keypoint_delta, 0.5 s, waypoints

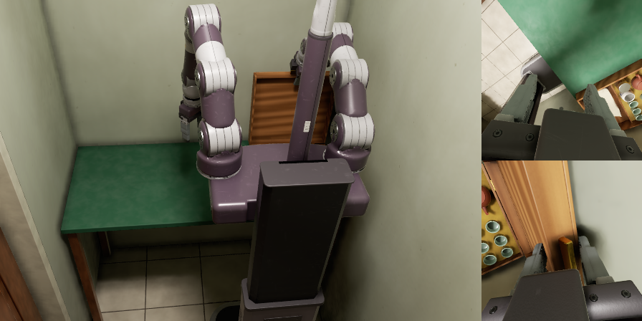R 286 949 1619, -7 86 51, -11 -51 85, 49. L -111 986 1269, 0 100 1, 61 0 79, 70. Base. Camera 1350, 4 66 75, 100 -6 0

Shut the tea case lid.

R501500487502497502502503494 L500500500501500499501499499 B500500500
